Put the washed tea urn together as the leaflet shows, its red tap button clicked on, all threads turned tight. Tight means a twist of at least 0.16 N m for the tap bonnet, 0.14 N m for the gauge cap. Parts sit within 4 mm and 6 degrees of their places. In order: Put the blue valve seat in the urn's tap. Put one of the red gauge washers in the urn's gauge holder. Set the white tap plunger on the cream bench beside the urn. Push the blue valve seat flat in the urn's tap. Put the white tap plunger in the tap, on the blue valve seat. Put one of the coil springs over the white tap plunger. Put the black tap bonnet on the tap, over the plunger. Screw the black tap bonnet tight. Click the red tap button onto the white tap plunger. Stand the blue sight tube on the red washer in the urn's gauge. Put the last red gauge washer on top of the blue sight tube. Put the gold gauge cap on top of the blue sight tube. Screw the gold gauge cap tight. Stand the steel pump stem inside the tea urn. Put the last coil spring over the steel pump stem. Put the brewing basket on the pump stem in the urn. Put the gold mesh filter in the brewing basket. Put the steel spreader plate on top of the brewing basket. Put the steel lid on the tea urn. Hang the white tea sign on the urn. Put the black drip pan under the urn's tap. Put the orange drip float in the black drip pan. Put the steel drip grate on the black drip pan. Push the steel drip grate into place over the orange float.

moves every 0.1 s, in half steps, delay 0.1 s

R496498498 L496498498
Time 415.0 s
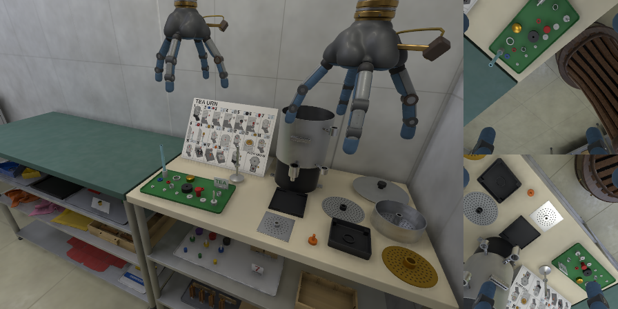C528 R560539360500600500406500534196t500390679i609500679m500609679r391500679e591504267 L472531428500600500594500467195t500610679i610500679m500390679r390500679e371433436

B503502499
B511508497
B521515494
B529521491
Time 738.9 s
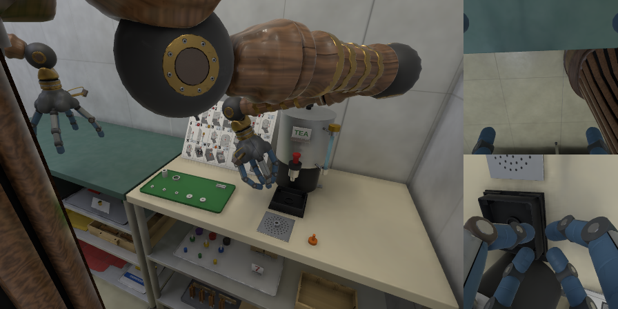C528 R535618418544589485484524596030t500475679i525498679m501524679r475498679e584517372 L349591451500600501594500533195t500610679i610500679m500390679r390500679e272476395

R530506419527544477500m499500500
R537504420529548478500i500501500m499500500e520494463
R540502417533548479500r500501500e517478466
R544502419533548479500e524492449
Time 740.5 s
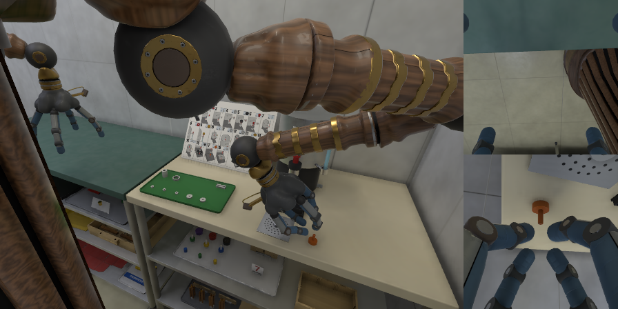C528 R560621372566575490562453563029t500476679i524500679m500524679r476500679e596520337 L349590451500600501594500533195t500610679i610500679m500390679r390500679e272476395

R538538492501500498500
R532532492
R517518496
R505504498
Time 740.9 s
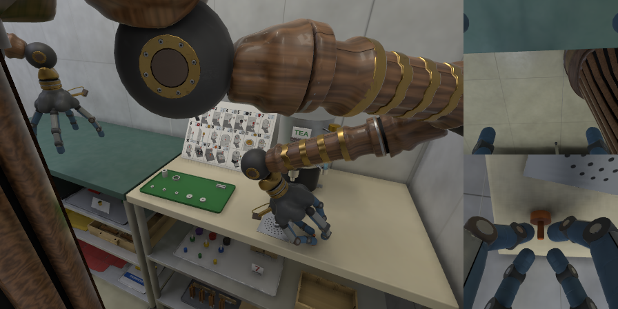C528 R567628371567574490562452562029t500476679i524500679m500524679r476500679e597521334 L349590451500600501594500533195t500610679i610500679m500390679r390500679e272476395

hold
hold
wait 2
Rt500505500i496500500m500495500r504500500
hold
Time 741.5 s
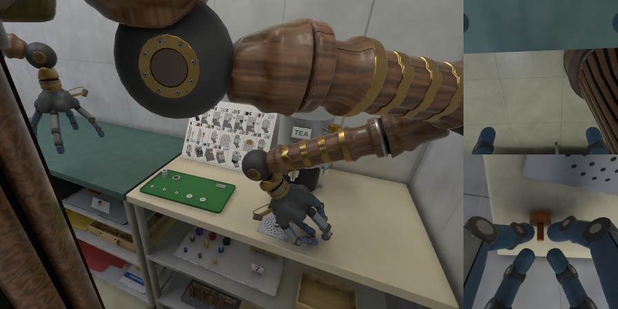C528 R567628371567574490562452562027t500477679i524500679m500523679r476500679e597521333 L349590451500600501594500533195t500610679i610500679m500390679r390500679e272476395

Rt500505500i495500500m500495500r505500500
Rt500505500i495500500m500494500r505500500
Rt500505500i495500500m500495500r505500500
Rt500505500i495500500m500494500r505500500
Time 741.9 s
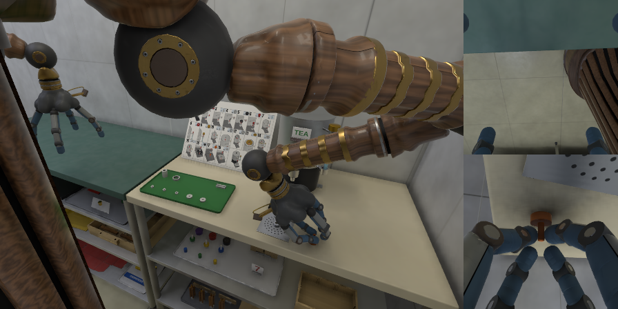C528 R567627371567574490562452562014t500483679i519500679m500517679r482500679e597521333 L349590451500600501594500533195t500610679i610500679m500390679r390500679e272476395

Rt500500499i500500499m500494500r505500500
Rt500499499i501499499m500494499r505500500
Rm500494499r506500500
Rm500494500r506500500
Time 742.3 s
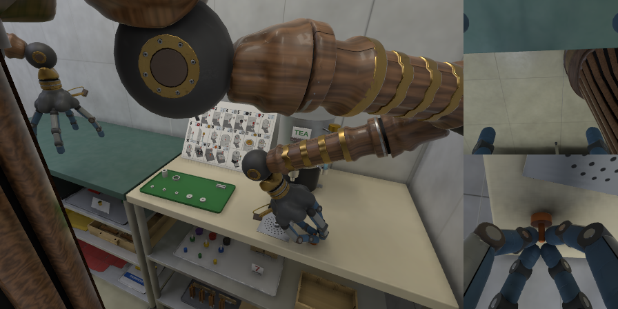C528 R567627371567574490562452562009t500483679i519501679m501511679r487500680e597521333 L349590451500600501594500533195t500610679i610500679m500390679r390500679e272476395

Rr506500499
Rt500502499i497500498m499496497r504501497
Rt500505497i492500496m498492494r508501494
Rt500508496i488500494m498489491r512502492
